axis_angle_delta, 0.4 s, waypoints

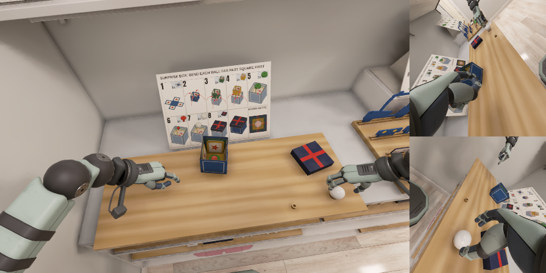R 380 -292 92, 0 1 -100, 35 94 1, 60, tips 13 3 104, 20 75 105, 5 75 105, -8 34 55. L 430 257 164, 0 0 -100, -42 91 0, 0, tips 28 -66 79, 24 -92 102, 4 -33 53, -8 -32 49. Base. Camera 165 133 715, 61 -4 -79, -12 -99 -5

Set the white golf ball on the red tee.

right position: 0.7 -0.3 -4.5; rotation: -0.96 0.07 0.27 0.8; gripper: 5.9; thumb: 0.0 0.0 0.0; index: 0.0 0.0 0.0; middle: 0.0 -0.1 0.0; ring: 0.0 0.0 0.0
left position: 0.1 0.1 0.0; thumb: 0.1 -0.1 0.0; middle: 0.0 0.0 0.0; ring: 0.0 0.0 0.1
